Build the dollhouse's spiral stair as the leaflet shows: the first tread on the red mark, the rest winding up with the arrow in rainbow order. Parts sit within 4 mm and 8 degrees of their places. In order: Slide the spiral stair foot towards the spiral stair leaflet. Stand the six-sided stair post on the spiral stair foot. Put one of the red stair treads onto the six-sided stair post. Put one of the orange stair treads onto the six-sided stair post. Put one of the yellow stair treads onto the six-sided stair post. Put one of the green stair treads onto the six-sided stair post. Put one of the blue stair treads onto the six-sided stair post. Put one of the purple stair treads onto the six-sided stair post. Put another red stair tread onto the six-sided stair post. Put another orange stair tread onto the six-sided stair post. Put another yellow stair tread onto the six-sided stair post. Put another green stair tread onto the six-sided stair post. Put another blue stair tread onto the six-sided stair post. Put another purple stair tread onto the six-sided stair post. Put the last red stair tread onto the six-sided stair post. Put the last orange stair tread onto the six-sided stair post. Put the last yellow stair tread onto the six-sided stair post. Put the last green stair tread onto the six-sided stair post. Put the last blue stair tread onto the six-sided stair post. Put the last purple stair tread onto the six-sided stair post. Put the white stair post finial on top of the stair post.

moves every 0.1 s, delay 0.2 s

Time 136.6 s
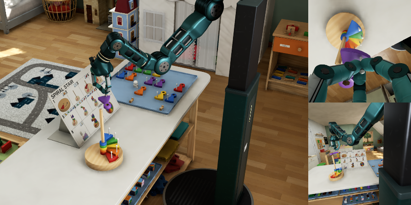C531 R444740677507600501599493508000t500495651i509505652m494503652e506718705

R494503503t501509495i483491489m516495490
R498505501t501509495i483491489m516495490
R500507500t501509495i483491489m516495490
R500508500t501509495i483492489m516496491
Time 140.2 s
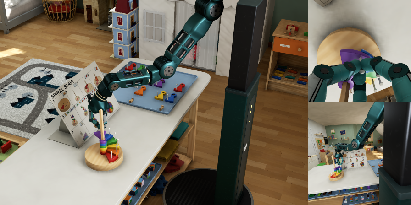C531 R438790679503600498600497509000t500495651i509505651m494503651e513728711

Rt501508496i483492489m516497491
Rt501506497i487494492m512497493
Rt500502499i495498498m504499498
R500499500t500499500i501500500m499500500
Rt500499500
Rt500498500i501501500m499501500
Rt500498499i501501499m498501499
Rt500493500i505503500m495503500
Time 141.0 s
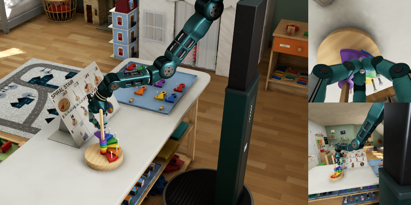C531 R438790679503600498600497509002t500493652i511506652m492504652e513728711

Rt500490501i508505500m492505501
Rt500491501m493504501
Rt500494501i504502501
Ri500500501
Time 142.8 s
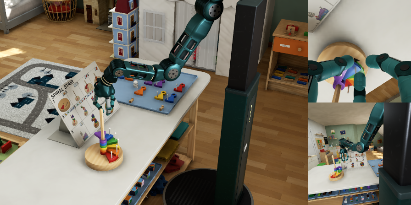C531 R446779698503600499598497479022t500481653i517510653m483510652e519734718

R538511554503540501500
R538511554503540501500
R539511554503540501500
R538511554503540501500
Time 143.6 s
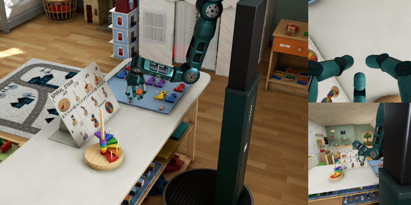C531 R479787745498600504516504401022t500481653i517510653m483510652e544746733

R539511554502540503500
R539511554502540503500
R538511554502540503500
R538511554502540504500
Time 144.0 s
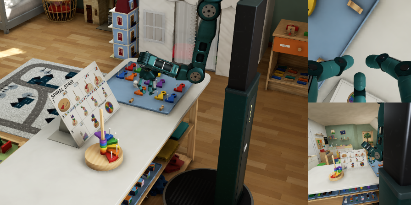C531 R495792768496600507457505410022t500481653i517510653m483510652e553748737

R539512554502540504500
R539512554501540504500
R538511554501539505500
R538511554501539505500
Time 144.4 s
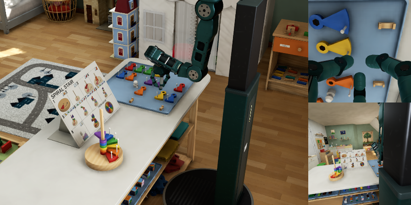C531 R512796792495599511414501450022t500481653i517510653m483510652e555748741

R537511553500539505500
R536512551499537504500
R529516541495529500500
R520518528491520497500
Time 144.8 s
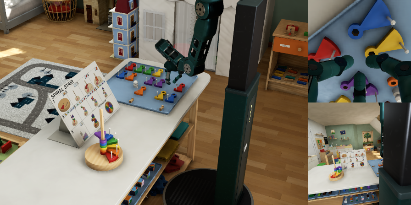C531 R528801815493599513400492505022t500481653i517510653m483510652e552746752

R510515515491510496500
R504509505493503497500
R501504500496501498500
R500501499
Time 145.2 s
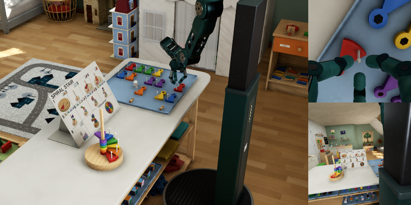C531 R535808825498600504405497530022t500481653i517510653m483510652e548740769

hold
hold
R500509500500499500500t500503500i497498500m502499500
R500517499t500505500i495497500m504498500
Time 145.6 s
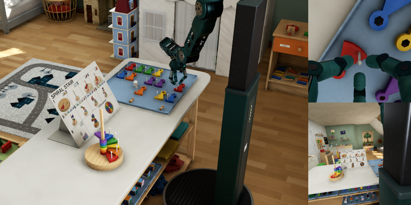C531 R536809825500600500405500531022t500481653i517510653m483510652e546739772

R500513499t500505500
R500505500t500506500i495497500m504498500
Rt500505500i495497500m504498500
R500499500t500505500i495497500m504498500
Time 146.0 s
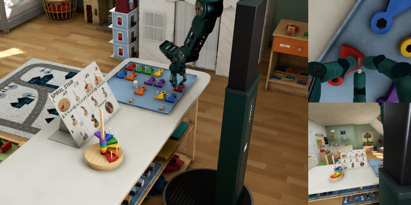C531 R536814825500600500405500530013t500486653i512507653m487508652e546738772

R500495500t500506500i495497500m504497500
R500490500501500500500t500506500i495497500m504497500
R500482500506500502500t500503500i498499500m502499500
R500474500512500504500t500505497i492496495m507496496
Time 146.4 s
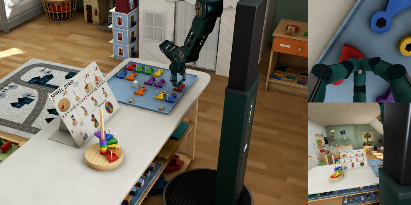C531 R536813825500600500405500530003t500491653i508505653m490506653e546739772

R500469498519499505500t500509493i486492490m513492491
R501467496525500507500t500513491i482490487m517490488
R501470496524500507500
R501475497519500506500i484491489
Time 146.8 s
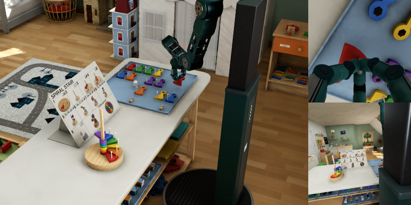C531 R535801825494597522405487528000t500493652i506503652m491505652e551744761

R501484499512500504500t500511494
R500494500
hold
hold
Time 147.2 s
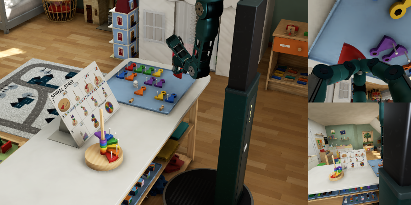C531 R536791824486588545407474524000t500494652i505503652m491505652e558748746

R499500498501500501500
R495497492503502503500
R488494483504505505500
R477489469507510510500
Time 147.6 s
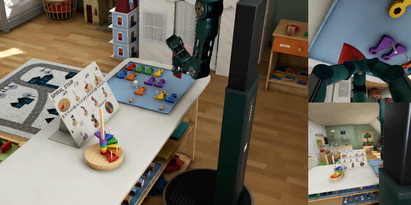C531 R535791824486588545407473524000t500494652i505503652m492505652e558748746

R469486456509513516500
R466483449508513521500
R466481447505513525500
R466480447499513527500
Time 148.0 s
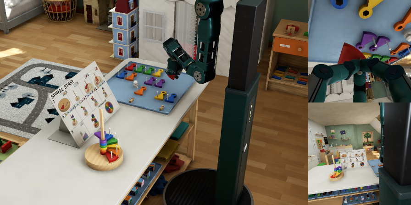C531 R524786809478579558418453533000t500494652i505503652m492505652e563748736

R465481448494511527500i484492490
R464481448488510526500
R464481448483509524500i484492490
R464480448479509521500i484492489
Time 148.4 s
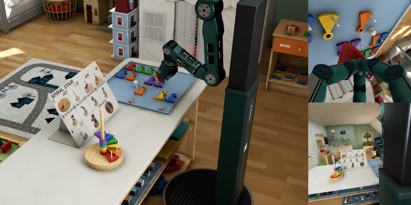C531 R509777786462568562450428548000t500494652i505503652m492505652e575747729

R463480448477508518500i484492489
R462480448475508514500i484492489
R462480449473508510500i484493490
R462480449473509505500i484493490
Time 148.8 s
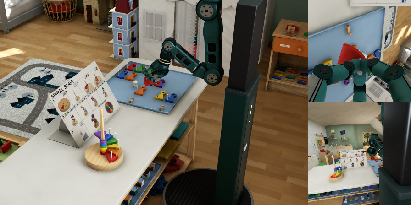C531 R493768763449572547479437575000t500494652i505503652m492505652e575748732

R461480449475510501500i484493490
R461479448477512496500i484493490
R461479448478513492500i484493490m517490489
R460479448481513490500i484493490
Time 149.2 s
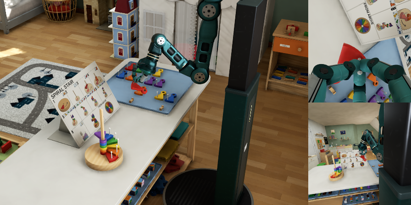C531 R477760740451583526496468595000t500494652i505503652m492505652e558748737

R460479447483514489500i484493490
R460478447486516488500i484493489
R461478447489517487500t499510494i484493489m517490488
R460478446491518487500i484493490
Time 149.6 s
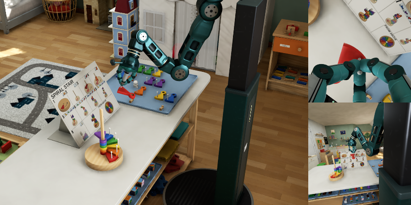C531 R461752717470595511514493599000t500494652i505503652m492505652e532742734

R461479447494518488500i484493490
R464481450496517489500t499511494i484493490
R468483456497515490500i484493490
R478489470498511494500i484493490
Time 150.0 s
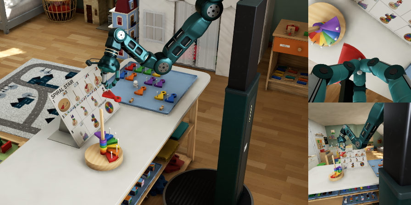C531 R447744696489599506536498593000t500494652i505503652m492505652e509728722

R487495483499507497500t499511494i484493490
R494498493t499511494i484493490
Rt499510494i484493490
Rt499510494i484493490
